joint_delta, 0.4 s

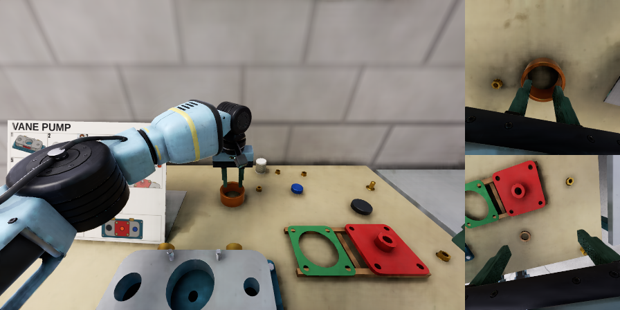R joints 154 79 -89 122 -68 113 -130, 370 -389 184, 0 -1 -100, -5 -100 1, 110. L joints 131 -3 -93 45 98 -93 48, 637 -1 68, 0 0 -100, 0 100 0, 36. Torso joints 304. Base. Camera 236 0 408, 86 0 -51, 0 -100 0

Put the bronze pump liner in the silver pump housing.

R500501500500500500500500 L467516496529478533507500 B500500500
